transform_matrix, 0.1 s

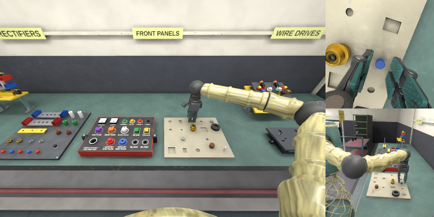R 721 -347 853, 0 0 -100, 98 -21 0, 35. Base. Head -12 38. Camera 122 -18 1442, 77 -16 -61, -21 -98 0
matrix: 0.211 0.977 0.000 0.721 0.977 -0.211 0.002 -0.347 0.002 0.000 -1.000 0.853; gripper: 0.035
base: 0.000 0.000 0.000
head: -0.209 0.668

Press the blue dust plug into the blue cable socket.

matrix: 0.212 0.977 0.002 0.722 0.977 -0.212 0.002 -0.348 0.003 0.001 -1.000 0.839
head: -0.208 0.668
